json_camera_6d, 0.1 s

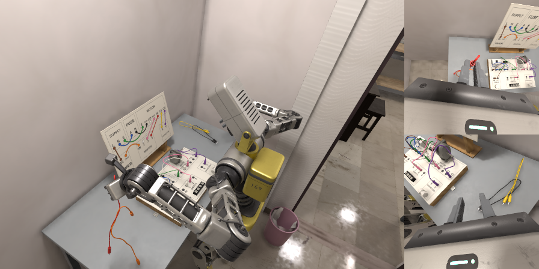R 132 -70 1596, -78 60 16, -34 -63 69, 36. L -272 161 789, -59 23 78, 66 -41 62, 11. Base. Camera 1960, 12 -76 -63
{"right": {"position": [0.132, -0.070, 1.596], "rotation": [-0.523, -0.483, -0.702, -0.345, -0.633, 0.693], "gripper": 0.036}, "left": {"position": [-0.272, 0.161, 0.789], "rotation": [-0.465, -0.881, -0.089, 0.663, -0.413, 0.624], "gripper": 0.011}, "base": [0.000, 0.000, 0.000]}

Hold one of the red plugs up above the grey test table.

{"right": {"position": [0.132, -0.071, 1.596], "rotation": [-0.525, -0.483, -0.700, -0.343, -0.633, 0.694], "gripper": 0.036}, "left": {"position": [-0.271, 0.161, 0.789], "rotation": [-0.465, -0.881, -0.087, 0.664, -0.412, 0.624], "gripper": 0.000}, "base": [0.000, 0.000, 0.000]}
